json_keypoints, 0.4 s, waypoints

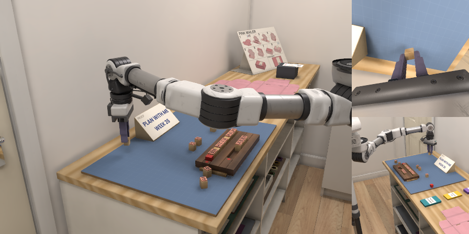R 869 137 74, 0 0 -100, -42 91 0, 19. Base. Camera 286 883 498, 44 -82 -36, -89 -46 -2
{"arm": {"points": [868.7, 137.3, 194.0, 877.0, 119.8, 74.0, 860.8, 155.0, 74.0]}, "base": [0.0, 0.0, 0.000]}

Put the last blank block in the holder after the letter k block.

{"arm": {"points": [732.1, 79.5, 206.8, 740.1, 73.7, 86.8, 724.5, 86.1, 86.8]}}
